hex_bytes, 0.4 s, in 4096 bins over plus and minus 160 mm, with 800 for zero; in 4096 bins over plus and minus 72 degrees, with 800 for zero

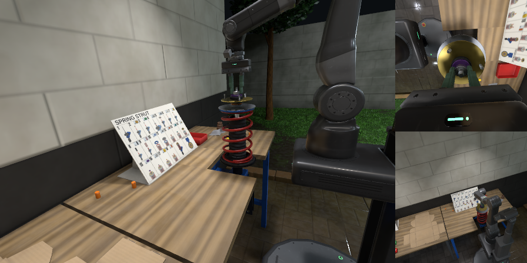R 159 83 803, 1 100 0, -90 1 44, 28. Base. Camera 418, -2 30 95, 100 8 0

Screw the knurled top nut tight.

7FF800800801807CC0FF3800800800
